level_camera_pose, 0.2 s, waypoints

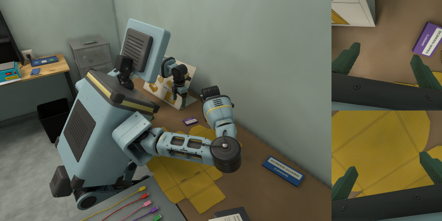R 231 662 734, 20 98 -7, 16 -10 -98, 110. L 67 685 1037, 0 100 0, 49 0 -87, 90. Base. Camera 783, -2 59 81, 100 3 0
R558665433520598493516490402110 L517671509500600500549500413090 B500500500

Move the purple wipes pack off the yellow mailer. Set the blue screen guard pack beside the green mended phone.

R571668427527595487496488401110 L526675497501600500544500410090
